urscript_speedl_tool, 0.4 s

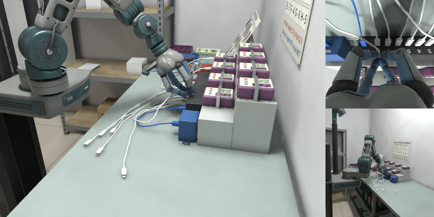R 86 383 944, 56 82 -14, 73 -41 55, 7, tips 0 -18 156, 17 0 157, 0 7 158, -9 0 159. Base. Camera 1276, 0 44 90, 100 1 0

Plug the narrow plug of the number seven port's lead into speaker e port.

speedl(in_tool([0.012, -0.014, -0.028, 0.00, 0.00, 0.00]), a=5)
rq_move(255)
set_thumb([0.000, -0.007, 0.007])
set_index([0.007, 0.000, 0.010])
set_middle([0.000, 0.009, 0.010])
set_ring([-0.006, 0.000, 0.009])
set_base([0.000, 0.000, 0.000])
